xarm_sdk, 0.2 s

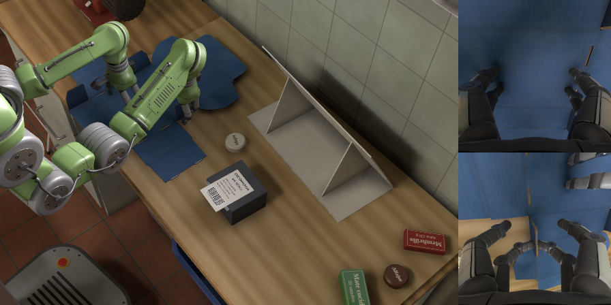R 586 -117 68, 4 24 -97, 17 96 24, 75, tips 18 -46 147, 18 46 147, -18 7 139, -18 -7 140. L 519 45 25, 1 0 -100, 18 98 0, 112, tips 19 64 146, 18 -64 147, -18 -64 146, -18 64 147. Base. Camera -92 -913 1298, 43 39 -82, 67 -75 0
right.set_servo_cartesian([586.2, -117.1, 67.6, 166.1, -0.2, 170.1])
right.set_gripper_position(508)
right.move_thumb(18.0, -45.6, 146.9)
right.move_index(18.4, 45.7, 146.7)
right.move_middle(-18.4, 7.0, 139.3)
right.move_ring(-18.4, -7.0, 139.7)
left.set_servo_cartesian([519.1, 45.1, 25.1, -179.8, 0.6, 169.9])
left.set_gripper_position(753)
left.move_thumb(18.9, 63.6, 146.4)
left.move_index(18.4, -64.1, 146.5)
left.move_middle(-18.4, -63.8, 146.1)
left.move_ring(-18.4, 64.1, 146.6)
base.move(0.0, 0.0, 0.0)

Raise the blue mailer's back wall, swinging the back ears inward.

right.set_servo_cartesian([568.6, -113.6, 74.2, 166.1, -0.3, 170.2])
right.move_thumb(18.0, -45.9, 146.9)
right.move_index(18.4, 45.7, 147.2)
right.move_middle(-18.4, -7.6, 130.6)
right.move_ring(-18.4, 8.5, 131.1)
left.set_servo_cartesian([516.9, 45.8, 6.8, -179.8, 0.1, 170.4])
left.set_gripper_position(653)
left.move_thumb(19.2, 62.0, 146.7)
left.move_index(18.4, -59.2, 148.5)
left.move_middle(-18.4, -64.2, 146.8)
left.move_ring(-18.4, 58.2, 148.6)
